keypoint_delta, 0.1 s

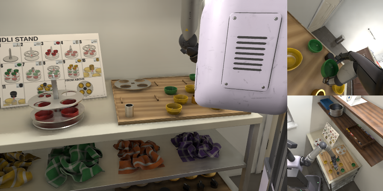R 265 301 939, 0 100 0, 100 0 4, 54, tips 13 6 105, 20 73 106, 5 73 105, -8 36 48. Base. Camera 384, 0 35 94, 100 0 0

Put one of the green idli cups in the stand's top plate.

R485488495515500498486500501t500504500i500499500m500497500r500500502 B500500500
